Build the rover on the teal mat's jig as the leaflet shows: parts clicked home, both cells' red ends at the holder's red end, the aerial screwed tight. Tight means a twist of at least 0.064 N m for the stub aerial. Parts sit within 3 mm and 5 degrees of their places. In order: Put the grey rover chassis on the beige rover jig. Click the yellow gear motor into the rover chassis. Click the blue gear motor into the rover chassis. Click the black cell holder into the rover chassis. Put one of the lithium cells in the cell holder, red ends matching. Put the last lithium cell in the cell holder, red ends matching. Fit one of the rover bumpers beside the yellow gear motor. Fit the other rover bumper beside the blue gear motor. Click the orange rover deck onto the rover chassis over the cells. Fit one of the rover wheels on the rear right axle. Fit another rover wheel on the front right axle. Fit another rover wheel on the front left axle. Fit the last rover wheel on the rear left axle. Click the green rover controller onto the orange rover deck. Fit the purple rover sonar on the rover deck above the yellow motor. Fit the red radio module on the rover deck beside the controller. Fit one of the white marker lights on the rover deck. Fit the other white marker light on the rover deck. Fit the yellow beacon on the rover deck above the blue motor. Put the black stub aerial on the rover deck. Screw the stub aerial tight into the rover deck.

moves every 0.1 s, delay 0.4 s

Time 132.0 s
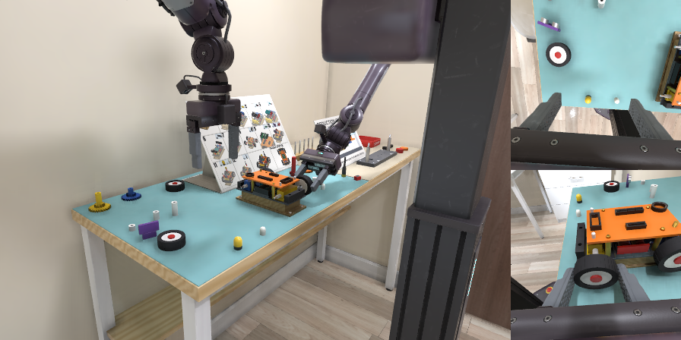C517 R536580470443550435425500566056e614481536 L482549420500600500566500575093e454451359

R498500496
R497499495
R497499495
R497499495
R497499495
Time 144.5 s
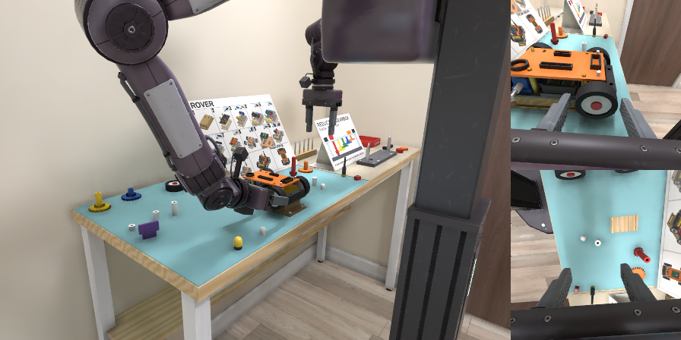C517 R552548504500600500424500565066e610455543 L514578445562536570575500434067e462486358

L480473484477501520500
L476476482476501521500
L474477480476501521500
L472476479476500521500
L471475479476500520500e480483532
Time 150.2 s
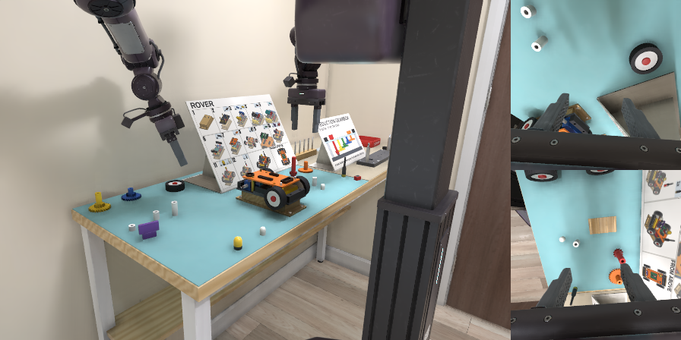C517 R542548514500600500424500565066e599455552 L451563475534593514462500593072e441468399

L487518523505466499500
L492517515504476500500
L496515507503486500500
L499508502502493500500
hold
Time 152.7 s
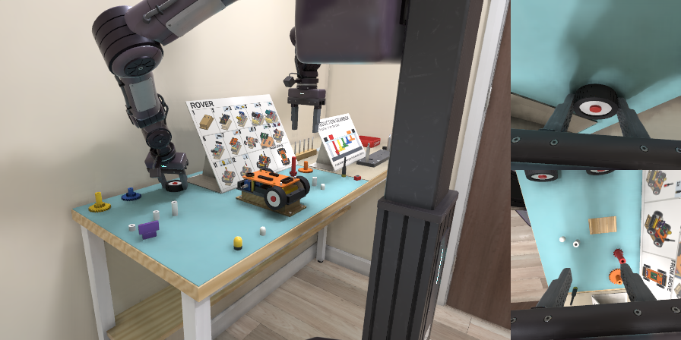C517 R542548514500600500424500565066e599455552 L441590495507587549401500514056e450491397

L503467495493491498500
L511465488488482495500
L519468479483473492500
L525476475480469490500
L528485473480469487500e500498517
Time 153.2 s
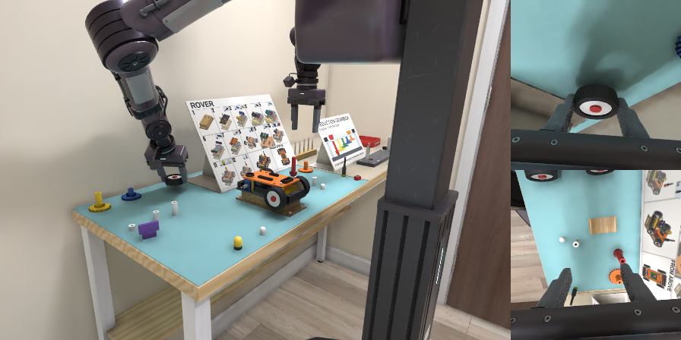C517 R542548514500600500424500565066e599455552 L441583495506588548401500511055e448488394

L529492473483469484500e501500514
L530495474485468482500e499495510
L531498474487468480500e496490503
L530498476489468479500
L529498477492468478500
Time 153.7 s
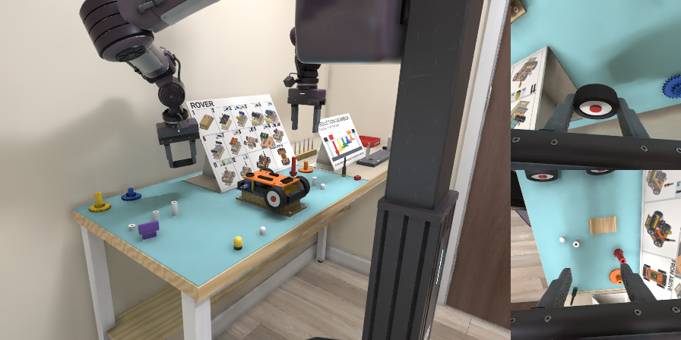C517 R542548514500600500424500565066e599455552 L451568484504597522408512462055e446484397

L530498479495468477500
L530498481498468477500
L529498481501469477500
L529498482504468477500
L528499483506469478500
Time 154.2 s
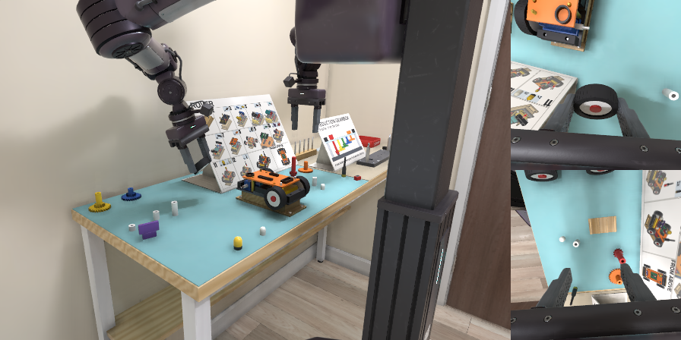C517 R542548514500600500424500565066e599455552 L466567472531594510454524415055e446484393

L523504486508473481500
L518508489509478485500e527507460
L515511491508480488500e532513466
L511518498509480489500e531517476
L506526506510479489500
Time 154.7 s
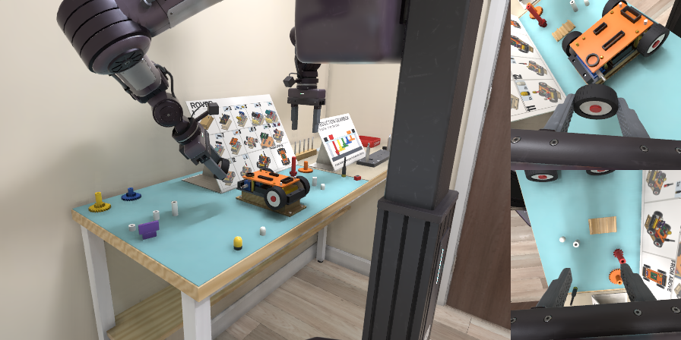C517 R542548513500600500424500565066e599455552 L482566462555574539522532408055e454489365

L505526508507484492500
L505519508504491497500
L504510506502497499500
L503504502
hold
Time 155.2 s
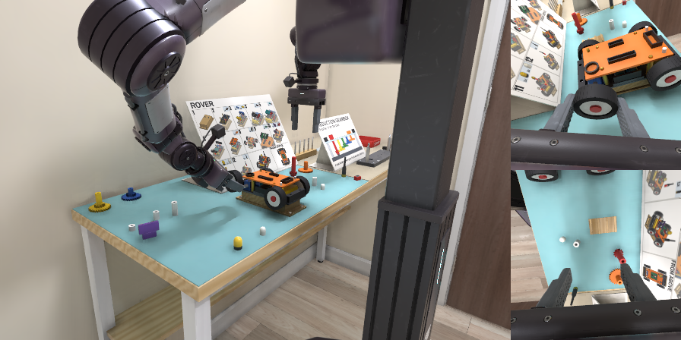C517 R542548513500600500424500565066e599455552 L489574460549552571564534431055e470495349

hold
hold
L502499500500499500500
L504498502500497500500
L505498503e508506499
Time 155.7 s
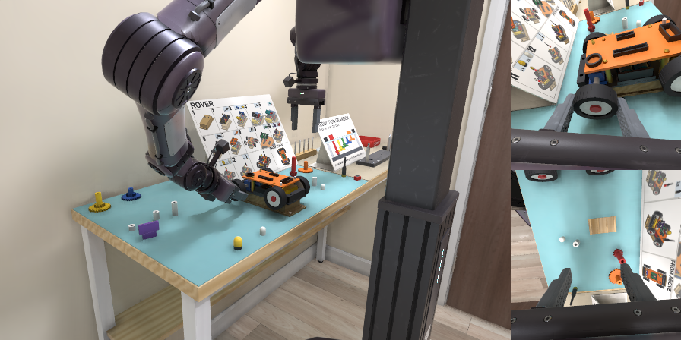C517 R542548514500600500424500565066e599455552 L490580462545547576570534438055e473500350

L504499503e508508501
L504500503
L504500504
L504500504
L505500504
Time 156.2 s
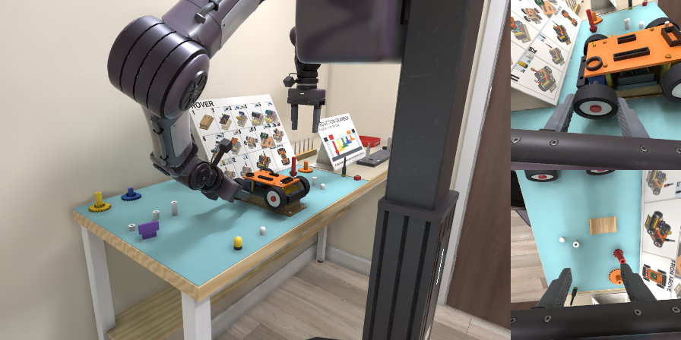C517 R542548514500600500424500565066e599455552 L492580463543547577572534439055e475501350

L505499503
L505499503
L505499503
L506500504
L506500505
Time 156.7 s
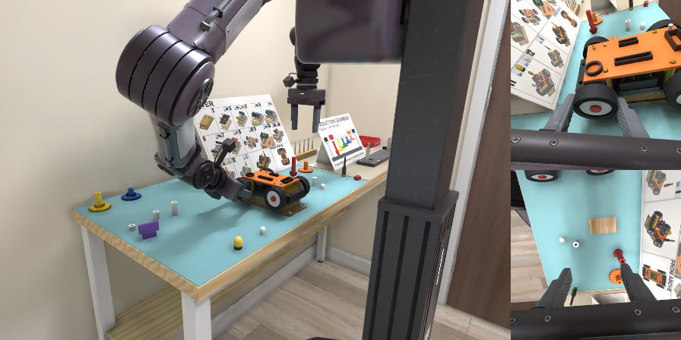C517 R542548514500600500424500565066e599455552 L493580466543547577572534439055e477503351

L501499500
hold
hold
hold
hold
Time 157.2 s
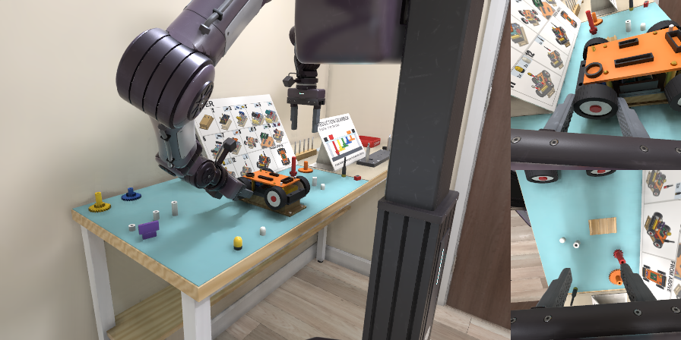C517 R542548513500600500424500565066e599455552 L494580466543547577572534439055e477504351

hold
L502500500500500500514
L502500500501500500512
hold
L502499500500500500500
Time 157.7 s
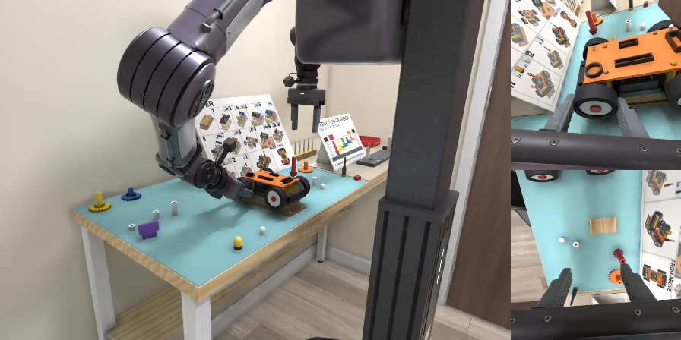C517 R542548513500600500424500565066e599455552 L494580466543547577572534439055e477503351

hold
hold
R500499501500503500500 L499499498
R499497509501513500500 L497496493
R497495518502525500500 L494492487499501500500
R497493523503535499500e500493500 L492487480496505502500
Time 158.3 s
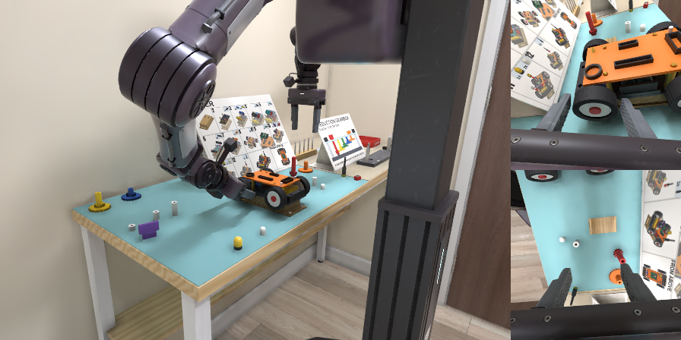C517 R542548514500600500424500565066e599455552 L494580466543547577572534440067e477503351

R497493523503541498500e496489501 L491481477493511505500e491488496
R496494521502543498500e494488501 L493475480489519509500e476480503
R497495520502544498500e493489501 L497472482485525512500e469484515
R498495519502544498500e492489501 L494474480484528516500e473492522
R499495517502544497500e492490501 L493478478485529518500e476496527
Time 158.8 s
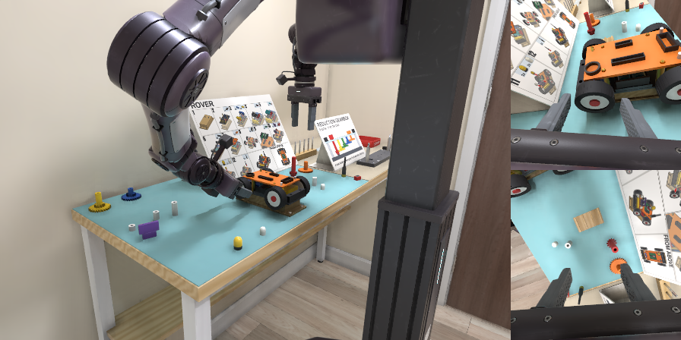C517 R541546520501600502451499587066e601454552 L491576461545549575570533436067e475499348

R499494516501544497500e493494501 L491480477487529519500e476494529
R499494514500543497500e495496500 L490482477490528519500e475488528
R499495512500539497500e495493500 L489484479492526519500e476483524
R499496511500536497500e495494500 L488484481494524519500e478480522
R498496512500537498500e498498500 L487483481496524519500e477470518
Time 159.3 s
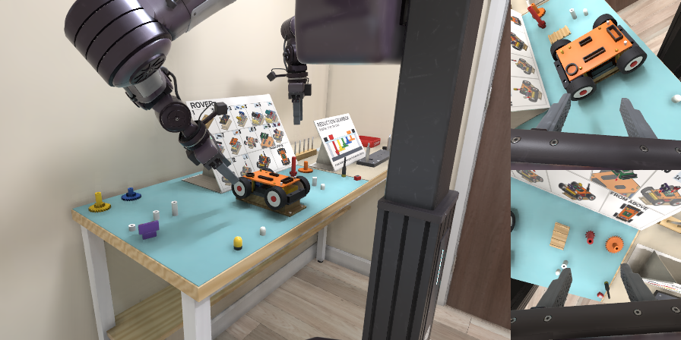C517 R539543533509600501540495592066e597447552 L487562449552579531520524405067e460490357

R497496512499539498500 L486482479498526520500e477458515
R497495512498541498500 L484480478500526520500e483457507
R498495513498543498500e503497499 L484480478501523519500e491465498
R497495513497543498500e505497499 L487488481502518514500e498476493
R496494513497543499500e507502499 L491499486501512509500e500489493
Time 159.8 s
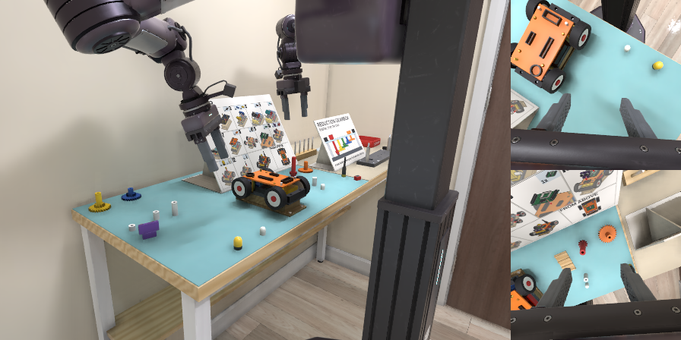C517 R538541539512599494588492547066e597445552 L481554439531595504473512405067e450480365

R495495514497543499500e510505499 L495505492501506505500e501496497
R494495516497544500500e512505498 Le500498500
R495495516497544500500e513505497
R495495517497543501500e513505496
R494495518497543502500
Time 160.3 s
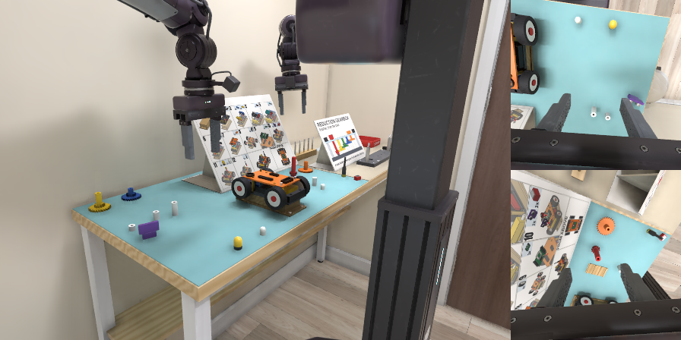C517 R536539547505598481594489469066e601445552 L473547429501600499437500422067e446464363

R494495520498544502500
R494496522498544502500
R493498525498543502500 L500500499
R494503522499536502500
R496509514499525502500
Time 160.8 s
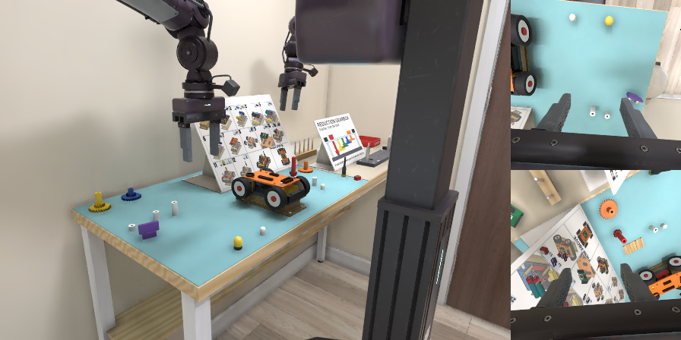C517 R532537557486597478541486410066e610448549 L473548429500600500436500423067e446463363

R498509506500514502500
R500504502500506501500
hold
hold
hold
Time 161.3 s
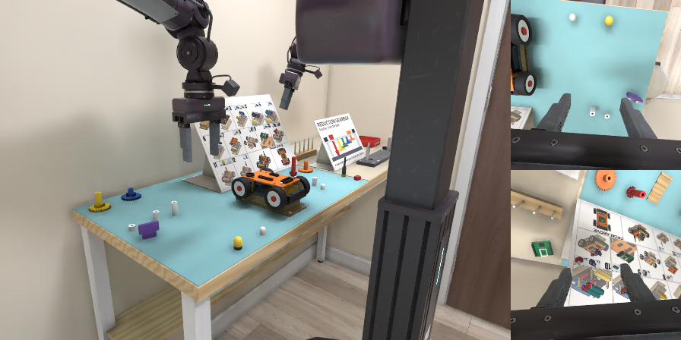C517 R529538568471595491473483405066e615451548 L472548429500600500436500423067e446464363

hold
R500499498
R499499497 L500500499
hold
L500500498
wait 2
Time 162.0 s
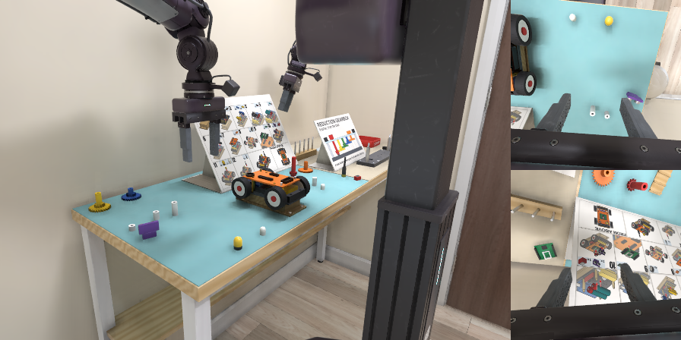C517 R529539569470595492469482407066e616452547 L473548429500600500436500423067e446464363

B500499500
B501491500
B502478500
L502499502 B502466500
B502460500
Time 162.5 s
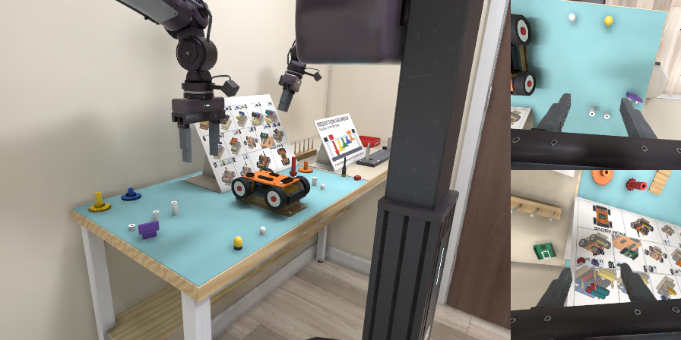C517 R528539569470595492469482407066e616452547 L472549428500600500436500423067e446464363

B503462500
B502472500
B501487500
hold
hold
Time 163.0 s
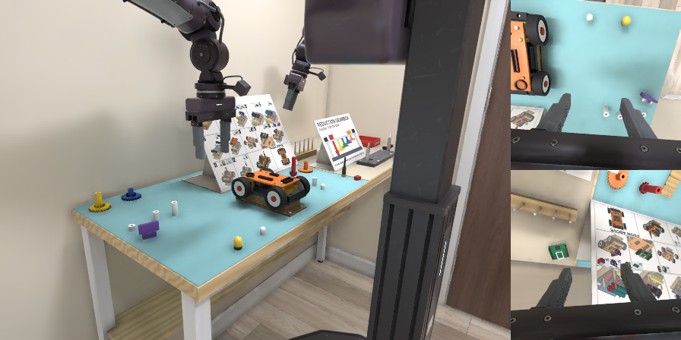C517 R536539579470595492469482407066e623452558 L480549439500600500436500423067e454464374

hold
hold
hold
hold
hold
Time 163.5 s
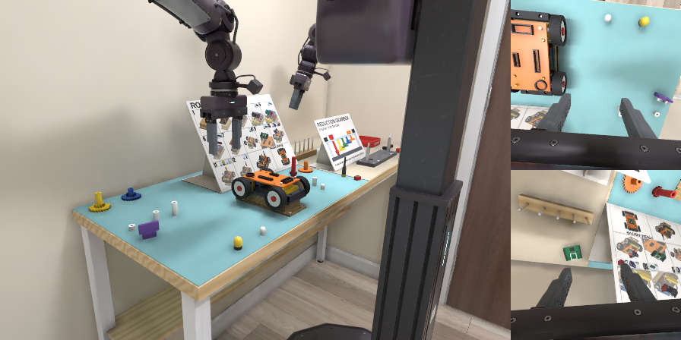C517 R540538584470595492469482407066e628452564 L484549444500600500436500423067e459463378

hold
hold
R496506502
R492514508
R487521512
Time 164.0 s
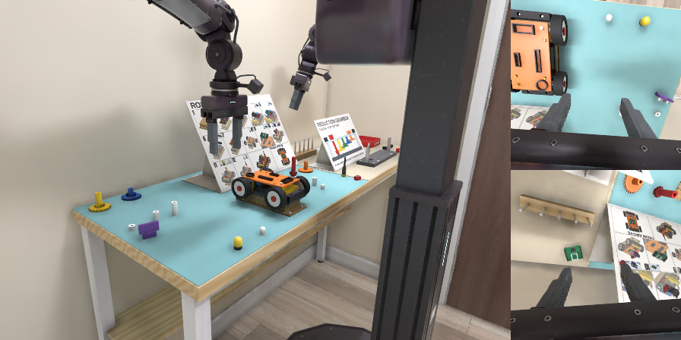C517 R541539586470595492469482407066e628452564 L485548446500600500436499423067e458464379

R483526516
R479533519
R477538520
R478538518501501500500
R482536516
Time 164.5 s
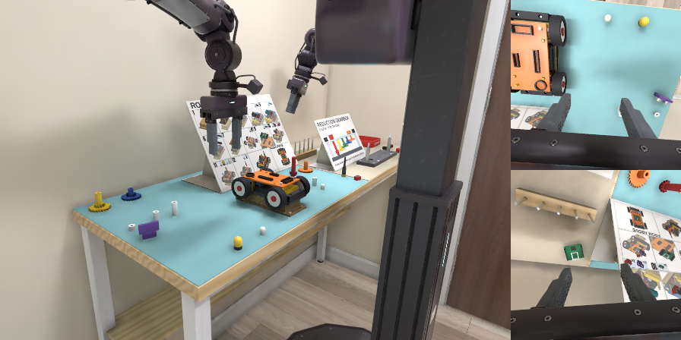C517 R537545589470595492469482407066e622453566 L484549445500600500436500423067e458464379

R487532512e467516499
R491527508e472514498
R495520505
R498515502
R500508500
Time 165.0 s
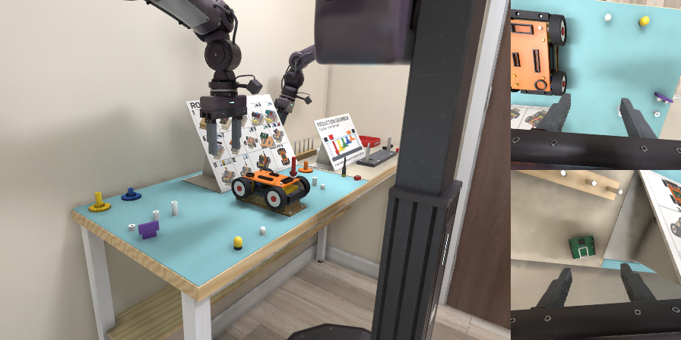C517 R525565599470595492468482407066e602461569 L484549445500600500436500423067e458464379

hold
hold
hold
hold
hold
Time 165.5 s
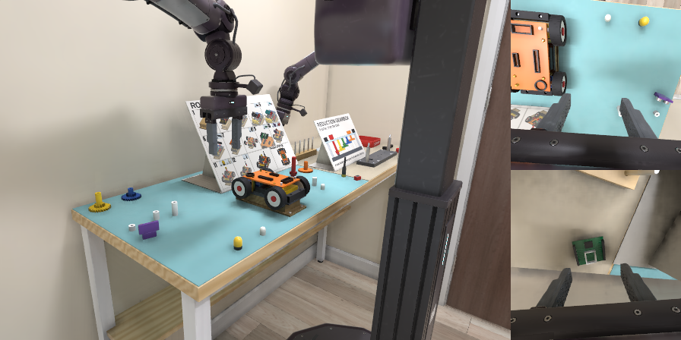C517 R522576602470595492468482407066e593466568 L484549445500600500436500423067e458464379

hold
R502498499
hold
R501499499
hold
R500501499500500500495
R500507499500499500500
R499514499500498500500
R500517499
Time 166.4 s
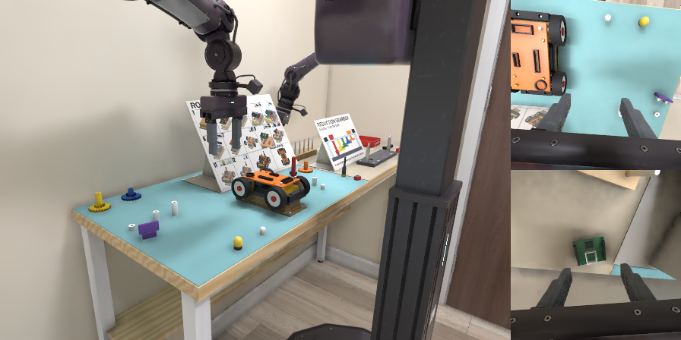C517 R522576602470595493468483407066e593466568 L484549445500600500436500423067e458464379

R500517499
R501516499
R501514499
R501510499
R500506499501500500479
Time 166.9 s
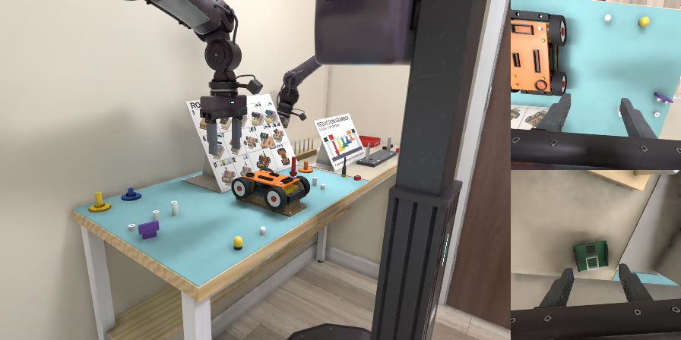C517 R522581602470595492470482406061e590470567 L484549445500600500436500423067e458464379

hold
hold
hold
hold
hold
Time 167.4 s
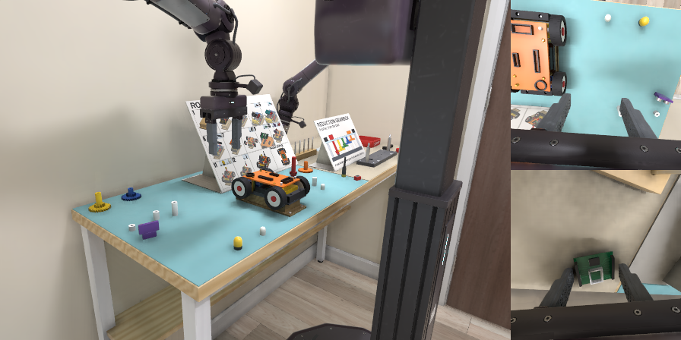C517 R522588602470595492469483406061e587475566 L484549445500600500436500423067e458464379

R501498499
R501492498
R501484498
R501476499
R502470499
R504463497e512478507
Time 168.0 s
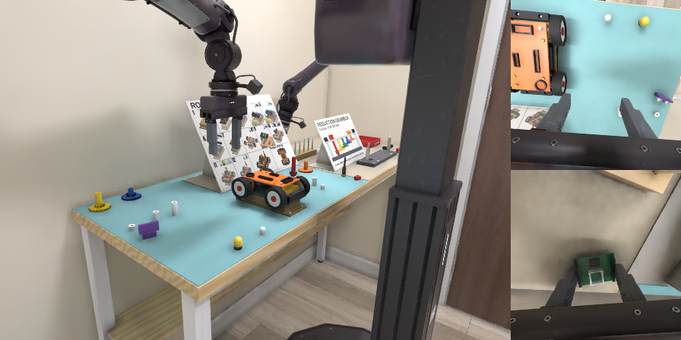C517 R522588602470595492469483406051e587475566 L484549445500600500436500423067e458464379

R506457494e518474506
R510452490e525473504
R516449486
R520449482
R522451480
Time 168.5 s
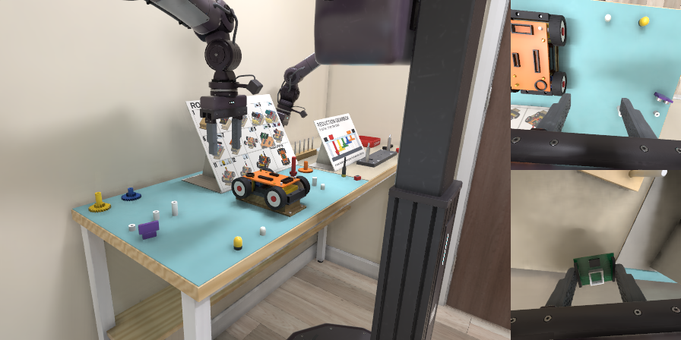C517 R522575602470595493469483406051e594466569 L484549445500600500436500423067e458464379

R522456480
R521462482
R519470484
R516477486
R511490489
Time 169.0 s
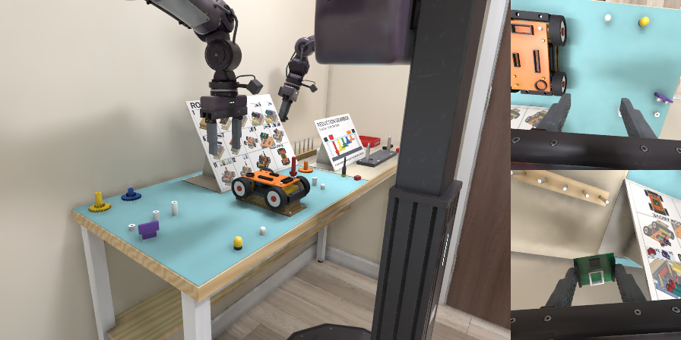C517 R531548594470595493469484406051e615453568 L484549445500600500436500423067e458463379

R507502493
hold
R501501498
hold
hold
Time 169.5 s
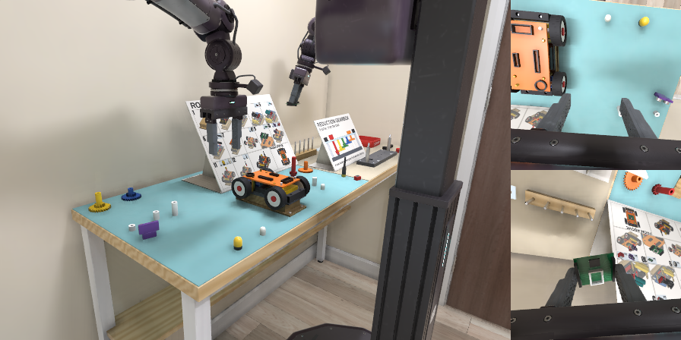C517 R540534587470595493469483406051e628451564 L484549445500600500436500423067e458463379

hold
B497508500
B493521500
B488535500
B484545500
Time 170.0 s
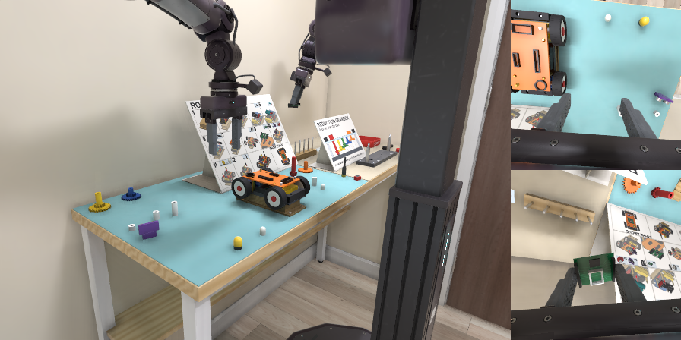C517 R541535586470595493469483406051e629451564 L484549445500600500436500423067e458463379

B481552500
B481554500
B482551500
R502502504499500500500 B485544500
B489533499
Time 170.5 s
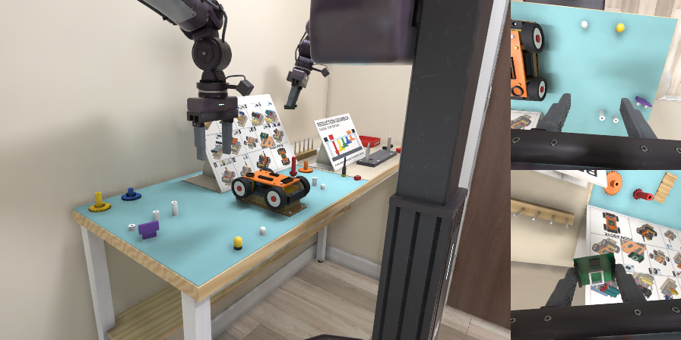C517 R535535570470595492470483406051e624451550 L478549429500600500436500423067e454463365

B494519500
hold
hold
hold
hold
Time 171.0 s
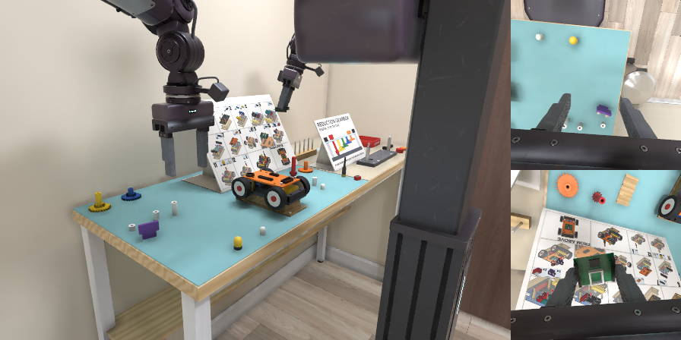C517 R525535545471595493469483406051e613451523 L468549404500600500436500423067e442464339

hold
hold
hold
hold
hold
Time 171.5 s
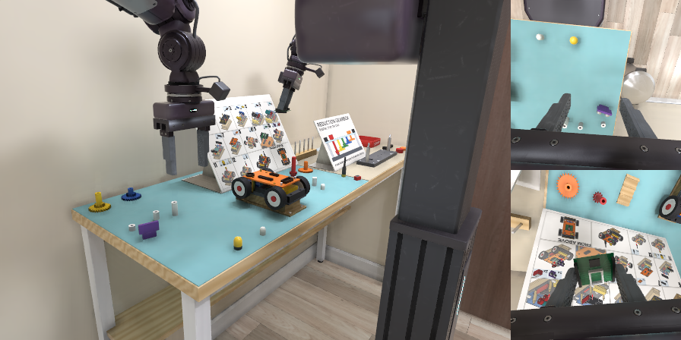C517 R526535547470595492469482406051e613451524 L469548406500600500436499423067e443463339

hold
R500502488500488500500
R498504477501475500500
R497506470502465500500
R497507468501458500500
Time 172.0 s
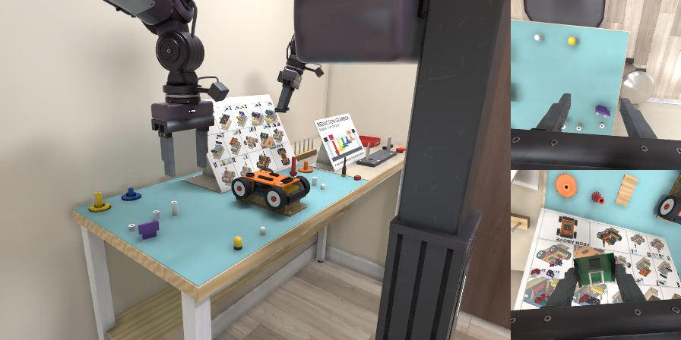C517 R526535546470595492470483406051e613451523 L469549405500600500436500423067e443463339

R498508470501455500500
R498507473501454500500e471494509
R499505474501454501500e469491507
R500504476501454501500
R501505477501454501500
